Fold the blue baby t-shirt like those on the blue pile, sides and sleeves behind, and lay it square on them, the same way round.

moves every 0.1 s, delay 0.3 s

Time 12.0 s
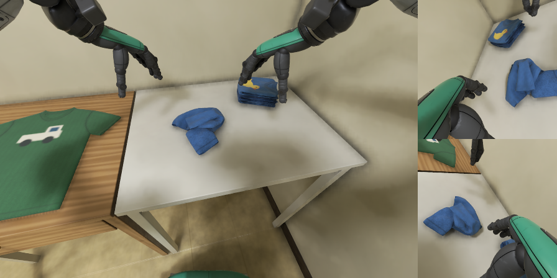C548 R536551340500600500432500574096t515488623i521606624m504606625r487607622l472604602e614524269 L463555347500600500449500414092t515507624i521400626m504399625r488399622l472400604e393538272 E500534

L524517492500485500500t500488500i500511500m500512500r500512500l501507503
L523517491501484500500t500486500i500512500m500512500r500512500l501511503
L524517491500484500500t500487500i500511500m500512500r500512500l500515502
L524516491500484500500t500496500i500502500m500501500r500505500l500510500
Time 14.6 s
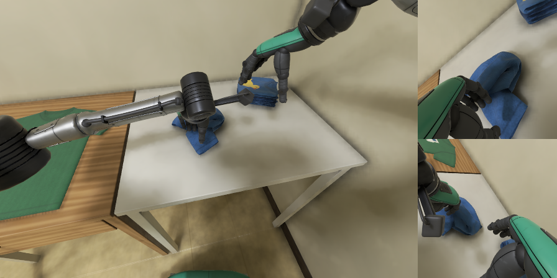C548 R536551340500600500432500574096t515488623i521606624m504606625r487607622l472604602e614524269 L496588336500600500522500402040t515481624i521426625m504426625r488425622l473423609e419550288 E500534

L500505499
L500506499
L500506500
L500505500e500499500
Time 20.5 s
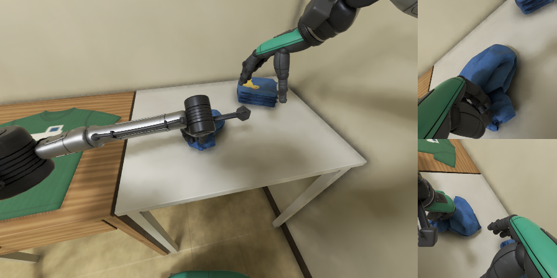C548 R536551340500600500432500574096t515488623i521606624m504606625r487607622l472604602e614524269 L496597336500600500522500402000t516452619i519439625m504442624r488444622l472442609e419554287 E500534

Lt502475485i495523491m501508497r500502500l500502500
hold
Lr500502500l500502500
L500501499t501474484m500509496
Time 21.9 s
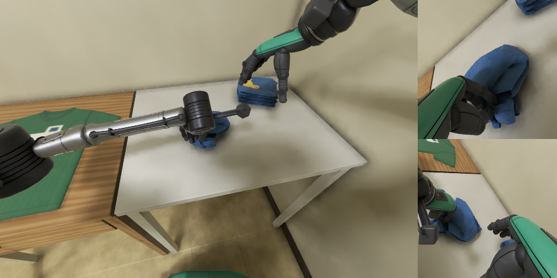C548 R536551340500600500432500574096t515488623i521606624m504606625r487607622l472604602e614524269 L496594336500600500522500402000t518448619i530443625m504445624r488448622l472446609e419553287 E500534

L496481503
L493476504500501500500i492523490
L492474505500502500500t504477485i499529487
L492474505500502500500m501511495r500501500e494486500
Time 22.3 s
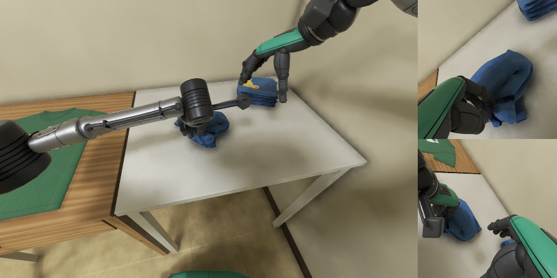C548 R536551340500600500432500574096t515488623i521606624m504606625r487607622l472604602e614524269 L495588337500600500522500402000t516447619i520438627m504444625r488449622l472447609e419551288 E500534

L492474505500502500500
L492474505500502500500l500501500
L492474505
L491473505500502500500t502476485
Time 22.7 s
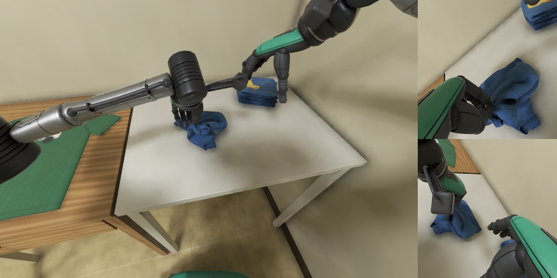C548 R536551340500600500432500574096t515488623i521606624m504606625r487607622l472604602e614524269 L492577339500600500520500402000t518447619i521437627m504446624r488449622l472447609e416546288 E500534

L491474505
L492474505500502500500
L492474505500502500500
L492474505
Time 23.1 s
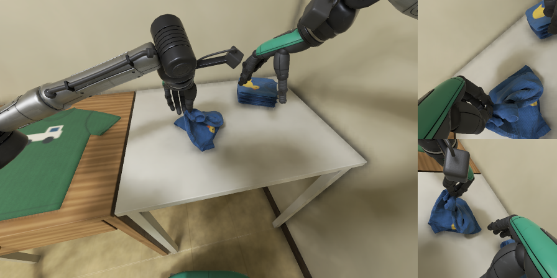C548 R536551340500600500432500574096t515488623i521606624m504606625r487607622l472604602e614524269 L488565341500600500517500401000t518447619i521437627m504447624r488450622l472448609e415542288 E500534

L492474505500501500500e497486500
L492476504500502500500
L495484503
L498493501
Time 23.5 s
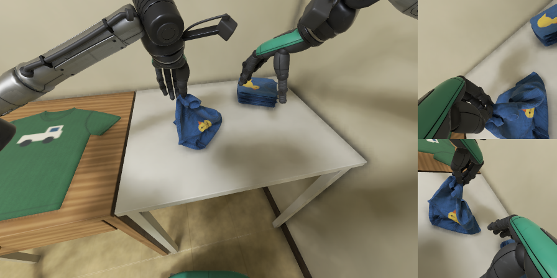C548 R536551340500600500432500574096t515488623i521606624m504606625r487607622l472604602e614524269 L485556343500600500515500401000t518446619i521437627m504447624r488450622l472448609e414537288 E500534

hold
hold
hold
hold
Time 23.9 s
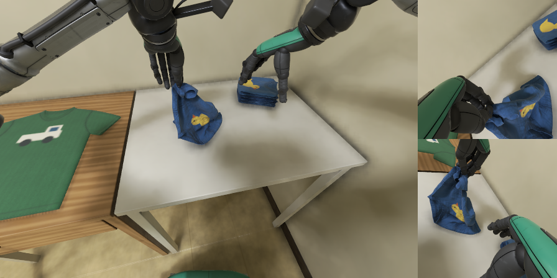C548 R536551340500600500432500574096t515488623i521606624m504606625r487607622l472604602e614524269 L484552344500600500514500401000t518446619i521437627m504447624r488450622l472448609e413534288 E500534

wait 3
L500498500
L498489501502501500500
L496479502504501500500
L495473503505501501500
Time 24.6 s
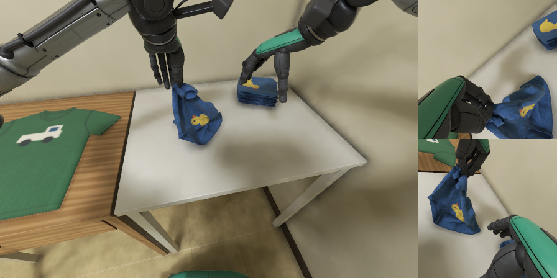C548 R536551340500600500432500574096t515488623i521606624m504606625r487607622l472604602e614524269 L484552344500600500514500401000t518446619i521437627m504447624r488450622l472448609e413534288 E500534

L494472503506501501500
L495472503506502501500
L495473503506501500500
L495473503505501500500
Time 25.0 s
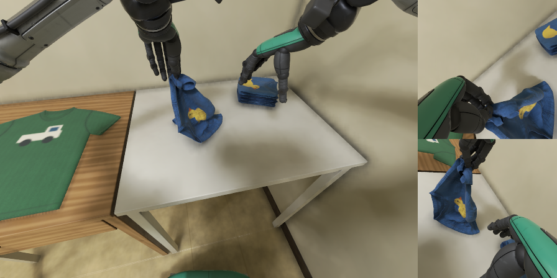C548 R536551340500600500432500574096t515488623i521606624m504606625r487607622l472604602e614524269 L482543345499600505512505401000t518446619i521437627m504447624r488450622l472448609e413531288 E500534

L494473503505501500500e497487497
L495473503505502501500
L495473503506502501500
L495473503506501501500
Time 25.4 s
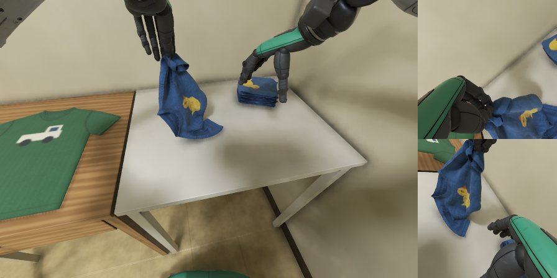C548 R536551340500600500432500574096t515488623i521606624m504606625r487607622l472604602e614524269 L480532347499599513510513401000t518446619i521437627m504447624r488450622l472448609e412526287 E500534

L494473504506501500500
L495473503505501500500
L495473503505501500500
L495473503506502501500
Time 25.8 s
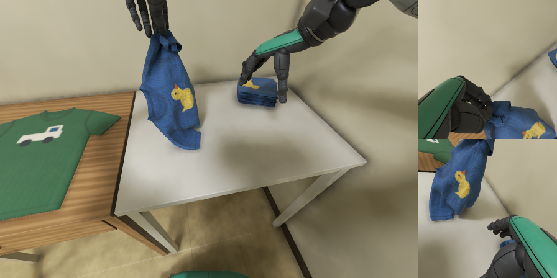C548 R536551340500600500432500574096t515488623i521606624m504606625r487607622l472604602e614524269 L478521349498598521508521403000t518446619i521437627m504447624r488450622l472448609e412522286 E500534

L495473503506502501500
L495473503506501500500
L495475503505501500500e500488497
L496484502
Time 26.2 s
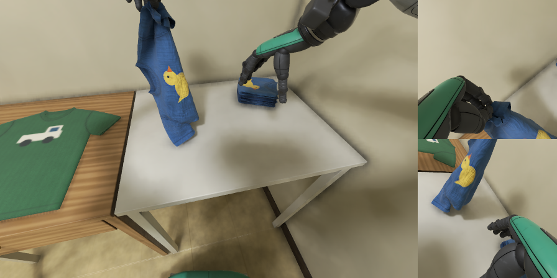C548 R536551340500600500432500574096t515488623i521606624m504606625r487607622l472604602e614524269 L476510351498596529506529404000t518446619i521437627m504447624r488450622l472448609e412518286 E500534

hold
L500499500501500500500
hold
hold
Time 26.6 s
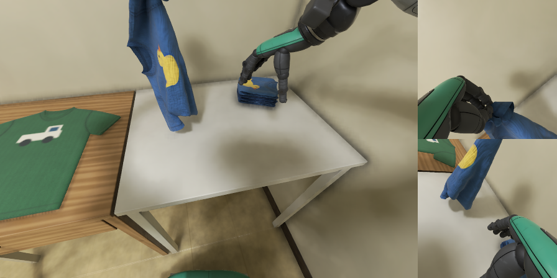C548 R536551340500600500432500574096t515488623i521606624m504606625r487607622l472604602e614524269 L474502352498594533505534406000t518446619i521437627m504447624r488450622l472448609e412515285 E500534

hold
hold
hold
hold
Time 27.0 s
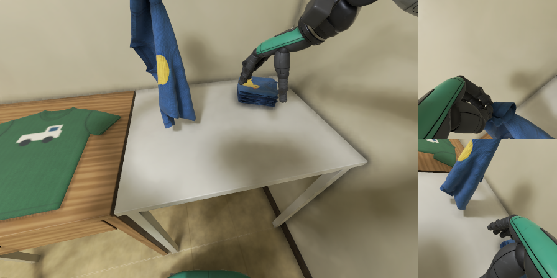C548 R536551340500600500432500574096t515488623i521606624m504606625r487607622l472604602e614524269 L474501352498594534505534406000t518446619i521437627m504447624r488450622l472448609e412515285 E500534

R497500504497503506500t500505501i500495501m500494500r500495500l500496502
R495500509494505512500t500511501i500489501m500489500r500489500l500492504 L500499499
R494500512492506515500t500511501i500488501m500488500r500488500l500492504
R494500512491506515500t500512500i500488500m500488500r500488500
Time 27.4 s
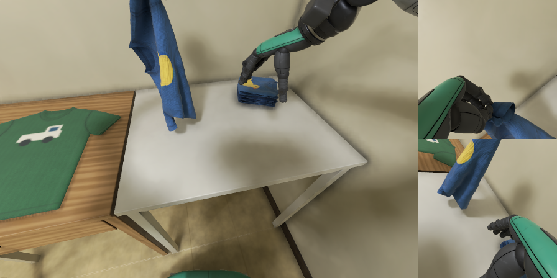C548 R536551341497600499433499574096t515489623i521604625m504605625r487605622l472603603e614524269 L474502352498594534505534406000t518446619i521437627m504447624r488450622l472448609e412515285 E500534

R494500511492507515500t500512500i500489500m500488500r500488500l501494503
R493500511492507516500t500512500i500489500m500488500r500488500l501490503
R493500511492507516500t500505500i500499500m500499500r500494500l500491502
R494501511492506515500t501518498i500492499m500496499r500495500l500491501
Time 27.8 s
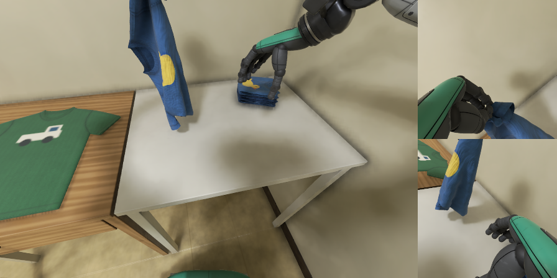C548 R533551345478597489440495580073t515503624i521590626m504591625r488591622l472596607e613527270 L474501352498594534505534406000t518446619i521437627m504447624r488450622l472448609e412515284 E500534

R494501511492506515500t500503500i500496500m500496500r500497500l500497500
R494501511492506515500t500501500m500495500l500497500e498507502
R493501511492507515500
R493501510492507515500m500499500
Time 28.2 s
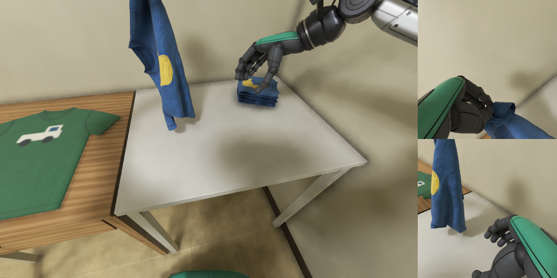C548 R529551350454586481450492586047t516519624i521579625m504582625r488581622l473583609e612532272 L474501352498594534505534406000t518446619i521437627m504447624r488450622l472448609e412515285 E500534

R493502510492507515500
R493501511492506515500
R493502510492506515500
R493502510492507515500
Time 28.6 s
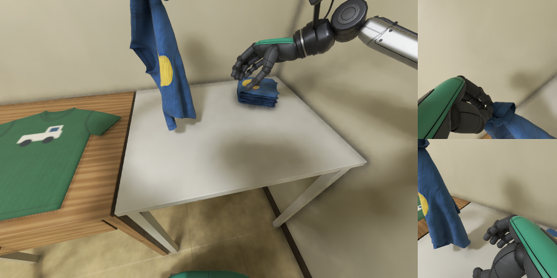C548 R525552354434572477460493591050t515514624i521579626m504580625r488580622l472582609e611536273 L474502352498594534505534406000t518446619i521437627m504447624r488450622l472448609e412515285 E500534

R493502510492507515500
R493502510492506515500
R493502510492506515500
R493502509493506514500
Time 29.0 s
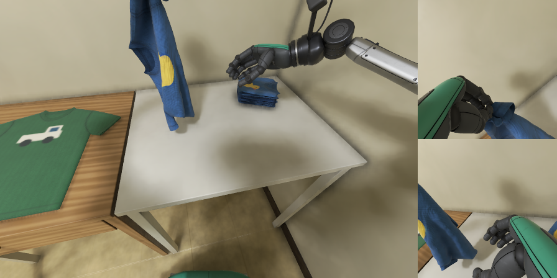C548 R522552358420556476469495595050t515514624i521579626m504580625r488580622l472582609e609541274 L474502352498594534505534406000t518446619i521437627m504447624r488450622l472448609e412515285 E500534

R495501505495504509500e499506500
R498500501498502504500
hold
hold
